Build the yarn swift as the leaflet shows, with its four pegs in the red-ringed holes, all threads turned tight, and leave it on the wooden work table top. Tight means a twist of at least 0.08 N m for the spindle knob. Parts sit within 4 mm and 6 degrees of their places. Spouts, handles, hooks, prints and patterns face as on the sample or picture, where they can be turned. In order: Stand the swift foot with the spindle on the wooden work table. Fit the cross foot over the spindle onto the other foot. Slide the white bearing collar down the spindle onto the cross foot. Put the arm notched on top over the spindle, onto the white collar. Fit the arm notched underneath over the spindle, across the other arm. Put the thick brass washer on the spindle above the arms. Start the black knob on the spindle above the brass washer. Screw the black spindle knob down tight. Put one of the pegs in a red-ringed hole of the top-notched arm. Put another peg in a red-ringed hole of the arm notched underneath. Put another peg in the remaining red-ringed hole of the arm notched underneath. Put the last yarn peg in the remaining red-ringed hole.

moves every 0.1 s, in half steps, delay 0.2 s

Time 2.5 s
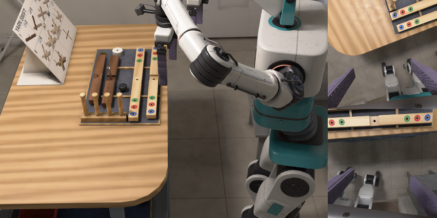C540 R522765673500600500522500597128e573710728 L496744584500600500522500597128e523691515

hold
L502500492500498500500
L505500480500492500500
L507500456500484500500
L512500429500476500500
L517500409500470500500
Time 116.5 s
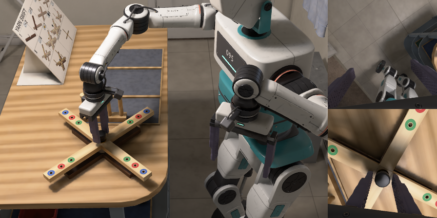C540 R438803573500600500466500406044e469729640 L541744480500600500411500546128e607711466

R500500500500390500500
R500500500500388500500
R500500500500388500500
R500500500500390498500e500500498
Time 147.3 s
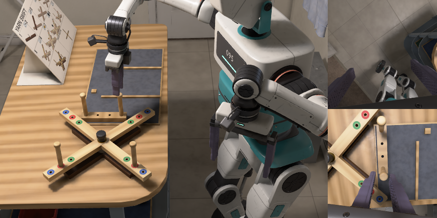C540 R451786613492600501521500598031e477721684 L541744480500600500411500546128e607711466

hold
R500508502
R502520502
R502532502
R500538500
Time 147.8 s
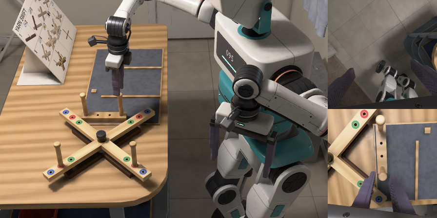C540 R451787614493600501521500598031e477722684 L541744480500600500411500546128e607711466

R500534500
R500524500
R500512500
hold
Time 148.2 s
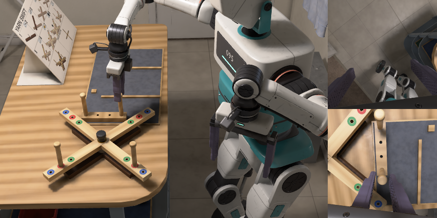C540 R451794614493600502522500598031e477725685 L541744480500600500411500546128e607711466

hold
R500500500500500498468
hold
hold
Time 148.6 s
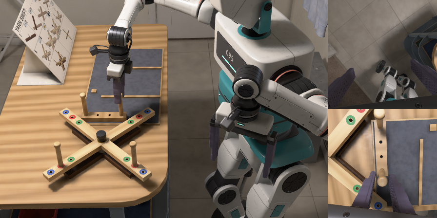C540 R451796614493600501522500598031e477726685 L541744480500600500411500546128e607711466

hold
hold
hold
hold
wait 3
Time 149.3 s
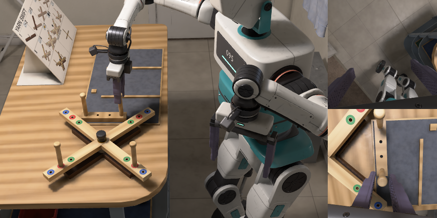C540 R451796614494600501522500598022e477726685 L541744480500600500411500546128e607711466

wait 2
R500486500
R502470500
R506450496
R513434489
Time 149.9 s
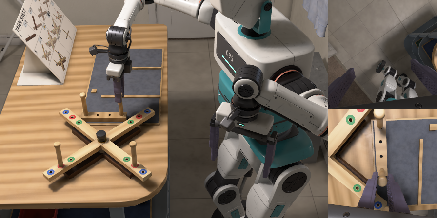C540 R451795614494600501522500598020e477725685 L541744480500600500411500546128e607711466

R533440478e499466484
R550458467
R558484461
R554504463
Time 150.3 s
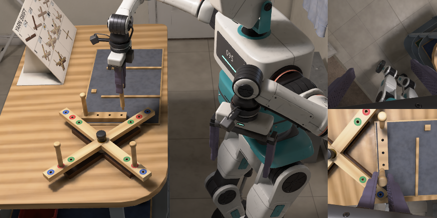C540 R455783611493600501522500598020e477720683 L541744480500600500411500546128e607711466

R540512472
R527510482
R516506491
R508504496
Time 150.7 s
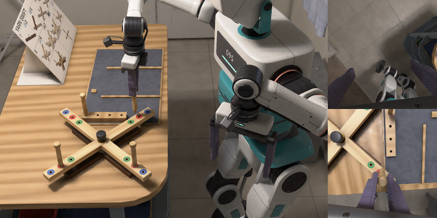C540 R466781604493600502522500598020e475717677 L541744480500600500411500546128e607711466

hold
R500500498
hold
hold
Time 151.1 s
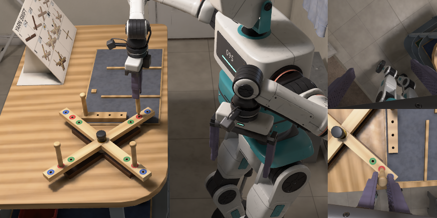C540 R468782602494600501522500598020e475718676 L541744480500600500411500546128e607711466

hold
R500502500
R502506500
R502508500
R502510500
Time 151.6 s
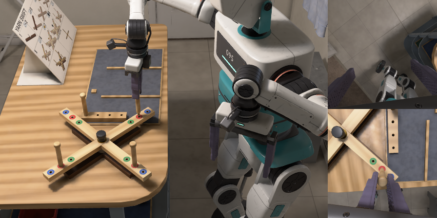C540 R468783602494600501522500598020e475718676 L541744480500600500411500546128e607711466

R502512500
R502512502
R502510502
R502510502
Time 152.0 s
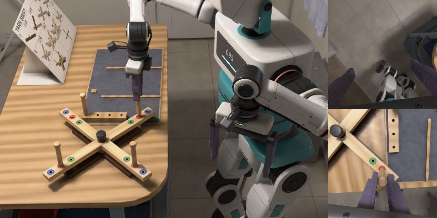C540 R469785602494600501522500598020e475719676 L541744480500600500411500546128e607711466

R502512504
R504512504
R504512504
R502514504
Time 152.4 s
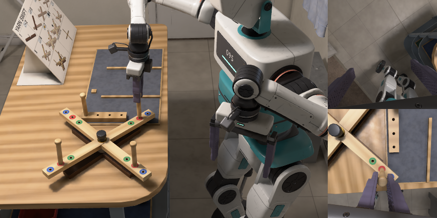C540 R469787602493600501522501598020e475720677 L541744480500600500411500546128e607711466

R500516504
R500516504
R502518504
R502520504
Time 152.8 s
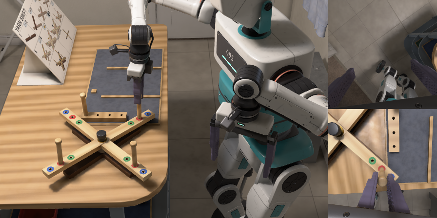C540 R469789603493600501521501598020e475721677 L541744480500600500411500546128e607711466

R502520502
R500518502
R500518502
R498500500500500500500
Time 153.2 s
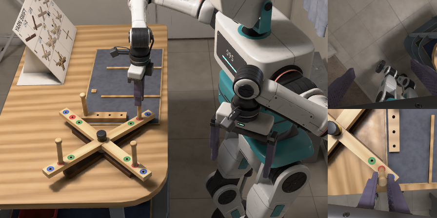C540 R469791603493600501522501598020e474722677 L541744480500600500411500546128e607711466

hold
hold
R500504500
hold
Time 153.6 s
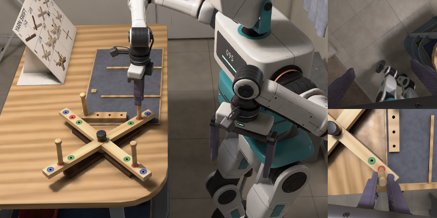C540 R469790603493600501521501598020e474722677 L541744480500600500411500546128e607711466

hold
R496500500502500500500
R494496498
R492492496
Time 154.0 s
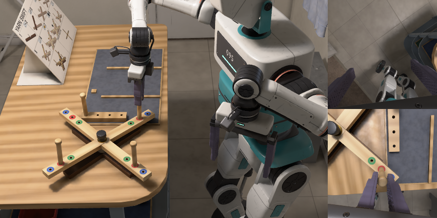C540 R469790603493600501522501598020e474722677 L541744480500600500411500546128e607711466

R492490496
hold
R498498498
hold
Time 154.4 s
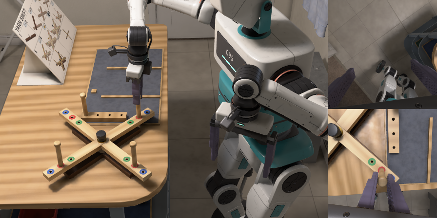C540 R468789602493600502522499598020e474721676 L541744480500600500411500546128e607711466

hold
R498500498498500500511
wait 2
R500502500500500500500
hold
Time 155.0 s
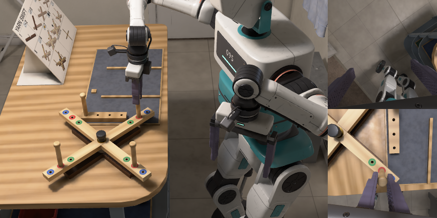C540 R468789602493600502522500598020e474721676 L541744480500600500411500546128e607711466

hold
R500494500
R500482500
R500462500
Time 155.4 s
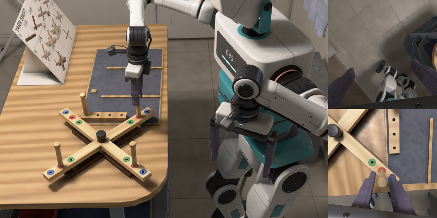C540 R468789602493600502522500598031e474721676 L541744480500600500411500546128e607711466

R496440500
R484434503500500502500
R468448508
R445472515502500504500
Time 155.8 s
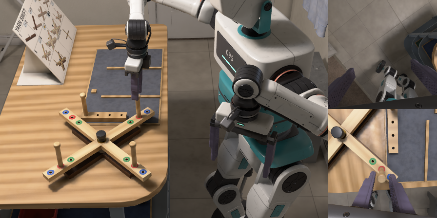C540 R468781602493600501522500598031e475718676 L541744480500600500411500546128e607711466

R419494521502500506500
R399512526502500506500e500508506
R389524528500500508500e498510502
R387530528501500510500
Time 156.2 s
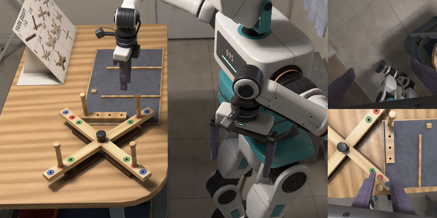C540 R456773605490600502522500598031e475716677 L541744480500600500411500546128e607711466

R387534528503500510500
R399534524502500508500
R421532519500500508500
R445528513
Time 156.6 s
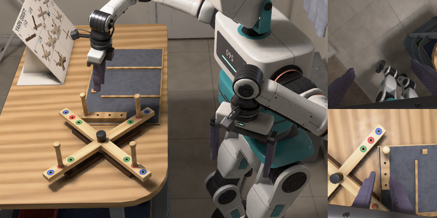C540 R432779611486599503522500598031e474719676 L541744480500600500411500546128e607711466

R466520508500500506500
R482512503
R490508503
R494504500
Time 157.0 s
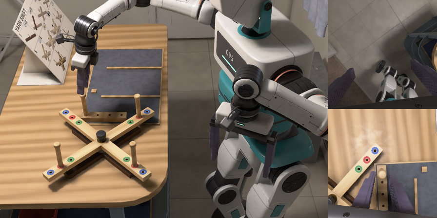C540 R419785615482598504522500598031e473723674 L541744480500600500411500546128e607711466

hold
hold
hold
R502508500
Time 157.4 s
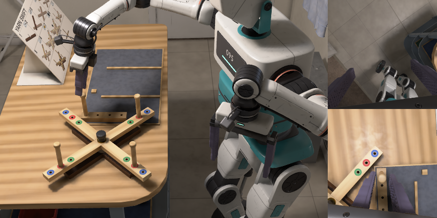C540 R417786615481598504522500598031e473723674 L541744480500600500411500546128e607711466

R502520502
R502532502
R502538500
R500534500
R500524500
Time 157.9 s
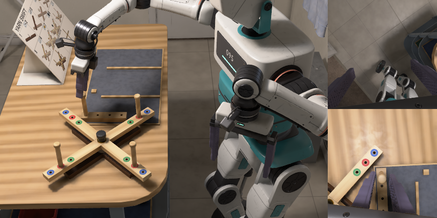C540 R418790615481598504522500598031e473725674 L541744480500600500411500546128e607711466

R500512500
R500504500
hold
hold
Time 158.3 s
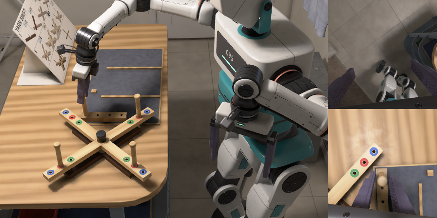C540 R418796615481598504522500598031e472727674 L541744480500600500411500546128e607711466

R500500500500500500468
hold
hold
hold
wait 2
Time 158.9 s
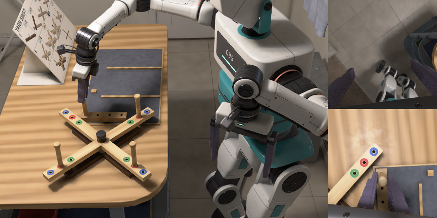C540 R418796615481598504522500598021e472727674 L541744480500600500411500546128e607711466

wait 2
R500486500
R500470500
R498446496
R494430492
R483434481
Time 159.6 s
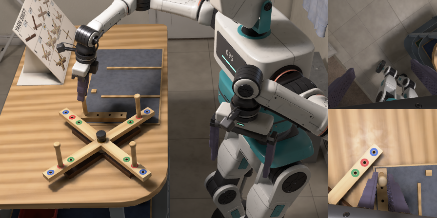C540 R418793615481598504522500598020e473726674 L541744480500600500411500546128e607711466

R472456468
R464484460502500500500
R462506458
R470516468
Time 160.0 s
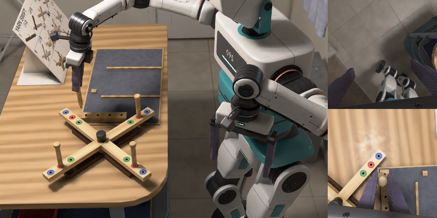C540 R414780611482598504522500598020e472721668 L541744480500600500411500546128e607711466

R481516481
R489510491
R496506494
hold
